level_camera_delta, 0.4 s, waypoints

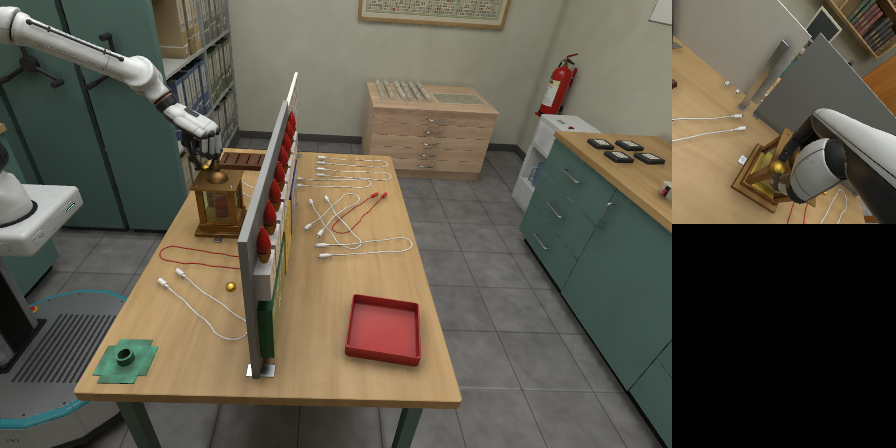R -374 561 1095, 1 100 -9, 100 -1 1, 10, tips 20 44 177, 23 86 178, 10 63 99, -14 59 89, -30 58 80. Base. Camera 753, 3 57 82, 100 -6 0

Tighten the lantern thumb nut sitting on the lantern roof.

R500499501500500500507t493496500i507503500m500500499r500500499l500500499 B500500500
